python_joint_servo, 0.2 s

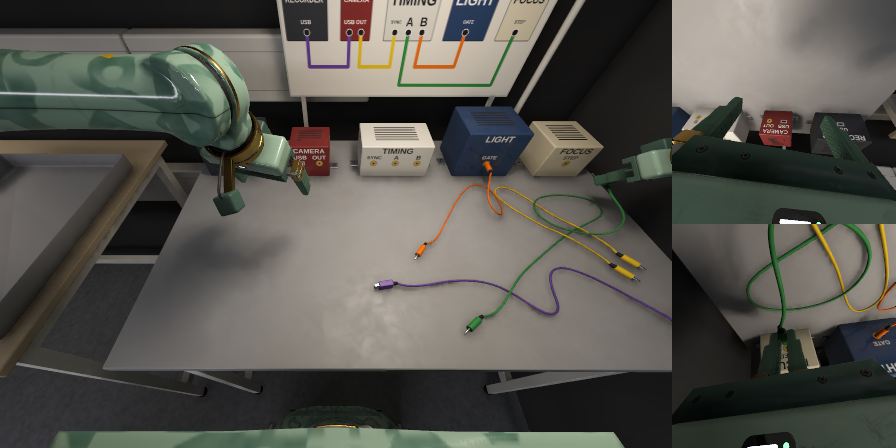R joints 55 61 -23 59 99 -86 -2, 586 -600 81, 52 9 -85, -16 99 1, 10. L joints 113 38 -99 121 101 -90 97, 496 112 158, 41 -10 -90, 26 97 1, 110. Torso joints 284. Base. Head 0 52. Camera 163 0 462, 61 0 -79, 0 -100 0
right.servo_j([0.958, 1.071, -0.398, 1.033, 1.722, -1.499, -0.035])
right.gripper.move(0.010)
left.servo_j([1.977, 0.668, -1.728, 2.106, 1.769, -1.563, 1.690])
left.gripper.move(0.110)
torso.move(0.284)
base.move(0.000, 0.000, 0.000)
head.move(0.001, 0.909)

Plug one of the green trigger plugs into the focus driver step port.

right.servo_j([1.143, 0.947, -0.451, 0.779, 1.531, -1.441, -0.037])
right.gripper.move(0.000)
left.servo_j([1.977, 0.669, -1.728, 2.106, 1.769, -1.562, 1.688])
